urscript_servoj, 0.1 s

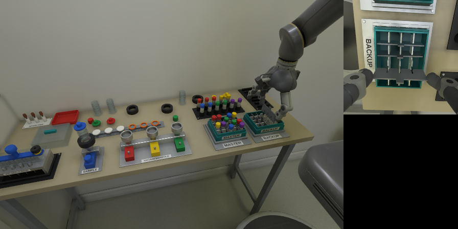R joints -39 10 -29 134 -4 43 -8, 422 69 93, 1 0 -100, 100 2 1, 82, tips 0 -55 176, 30 100 174, 0 50 178, -30 101 173. Torso joints 721. Base. Camera -103 547 554, 77 -12 -62, -18 -98 -4
servoj([-0.6753, 0.1681, -0.5092, 2.3442, -0.0639, 0.7455, -0.1413])
rq_move(118)
set_thumb([0.000, -0.055, 0.176])
set_index([0.030, 0.100, 0.174])
set_middle([0.000, 0.050, 0.178])
set_ring([-0.030, 0.101, 0.173])
set_torso([0.721])
set_base([0.000, 0.000, 0.0000])

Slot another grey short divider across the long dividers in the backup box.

servoj([-0.6611, 0.1982, -0.4981, 2.3539, -0.0225, 0.7044, -0.1552])
rq_move(143)
set_thumb([0.000, -0.049, 0.176])
set_middle([0.000, 0.042, 0.177])
set_ring([-0.030, 0.100, 0.174])
